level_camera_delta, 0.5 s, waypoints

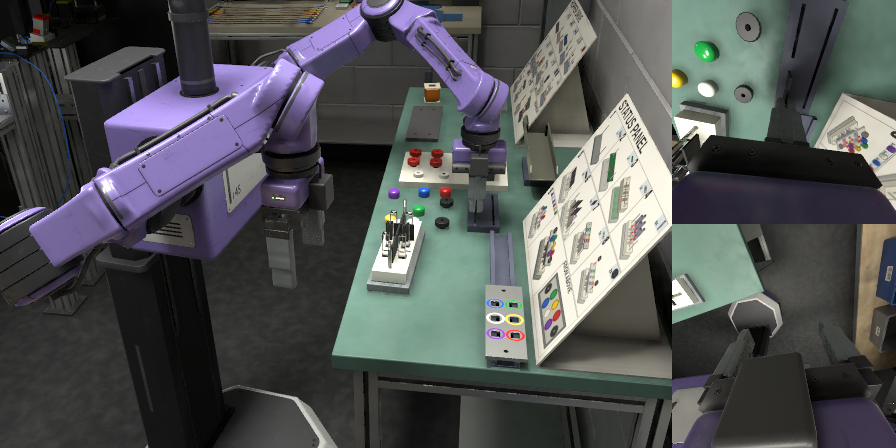R -67 471 758, 0 100 0, -31 0 -95, 94. L 239 620 1162, 0 100 0, 99 0 -17, 2. Camera 672, -2 49 87, 100 4 0

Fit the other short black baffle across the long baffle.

R500500500 L464425466500458501498
